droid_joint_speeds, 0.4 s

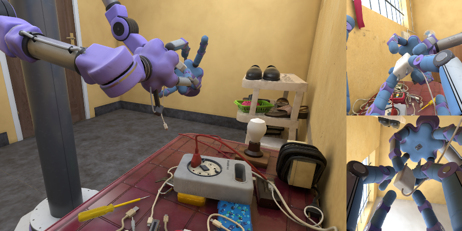R joints 17 0 61 124 -103 -126, 582 5 852, 8 100 0, -82 7 56, 51, tips 0 -36 179, 35 0 179, 0 35 179, -36 0 179. L joints 22 3 36 153 -116 43, 577 45 841, 18 -92 36, -82 6 57, 29, tips 0 24 177, 115 0 177, 0 -25 178, -116 0 177. Camera 831 -609 893, -37 88 -29, 92 39 1

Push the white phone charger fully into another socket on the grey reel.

[0.00, 0.00, 0.00, 0.00, 0.00, 0.00, 0.81, 0.000, 0.016, 0.000, -0.018, 0.000, 0.000, 0.000, -0.021, 0.000, 0.016, 0.000, -0.001, 0.00, 0.00, 0.00, 0.00, 0.00, 0.00, 0.93, 0.000, 0.003, 0.001, 0.000, 0.000, 0.000, 0.000, 0.000, 0.000, 0.000, 0.000, 0.000]
